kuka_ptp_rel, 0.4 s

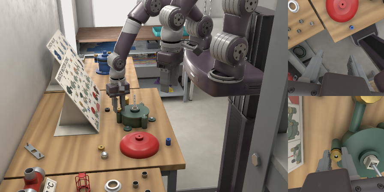R joints -24 45 31 75 0 29 94, 461 -8 931, 0 0 -100, -94 -35 0, 25. L joints 22 -9 19 127 1 42 -61, 291 279 1160, 1 -1 -100, -62 -78 0, 54. Torso joints 831. Base. Camera 472 1157 1545, -10 -90 -43, -99 11 -1

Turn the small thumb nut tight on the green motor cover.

R: PTP_REL {A1 0.03, A2 -0.06, A3 0.05, A4 0.09, A5 0.07, A6 -0.22, A7 50.91}
R: GRIP(0.0)
